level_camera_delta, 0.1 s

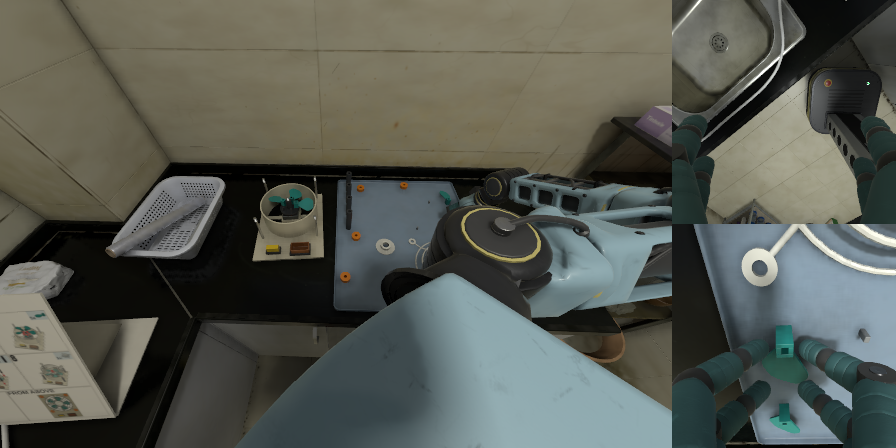R 396 564 469, 0 95 30, -100 0 2, 22, tips 19 -19 131, 19 19 131, -19 19 131, -19 -19 131. L -396 269 -247, 0 100 0, 67 0 74, 112, tips 19 66 131, 19 -66 131, -19 -66 131, -19 66 131. Base. Head -48 51. Camera 599, 0 78 63, 100 0 0

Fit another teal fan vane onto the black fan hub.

R499500500500500500499t500500500i500499500m500500500r500501500 L500500500 B500500500
